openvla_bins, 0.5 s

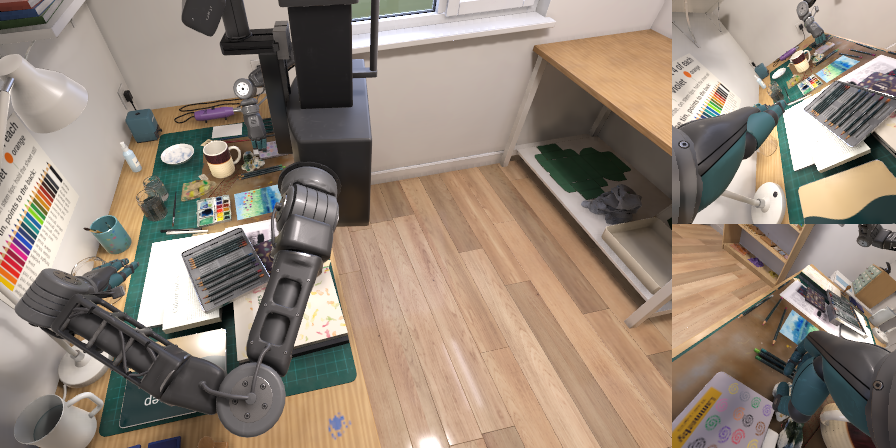R -279 -293 1431, 2 58 81, 26 78 -57, 5, tips 18 33 106, 18 62 108, 7 43 74, -10 41 66. L -457 170 798, 5 67 74, 34 69 -64, 30, tips 56 -104 74, 27 -143 97, 4 -154 102, -18 -145 98. Base. Camera 1678, -5 -67 -75

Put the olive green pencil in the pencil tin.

139 60 194 132 133 137 13 128 128 128 128 128 128 128 128 128 128 128 128 128 128 128 128 128 128 79 128 128 128 128 128 128 128 128 128 128 128 128 128 128 128
